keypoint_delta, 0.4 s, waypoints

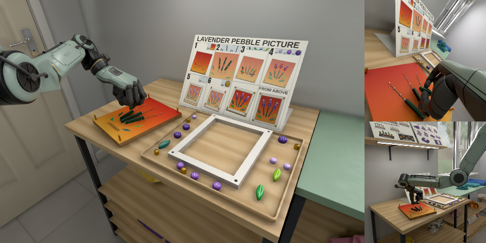R -203 350 697, 12 99 -4, 94 -13 -33, 3, tips 22 40 129, 24 71 131, 8 53 78, -14 50 69. Base. Camera 416, -3 52 85, 100 6 0

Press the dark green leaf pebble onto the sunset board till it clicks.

R444511529502499498494501501t500504498i500497499m500499501r500500500 B500500500
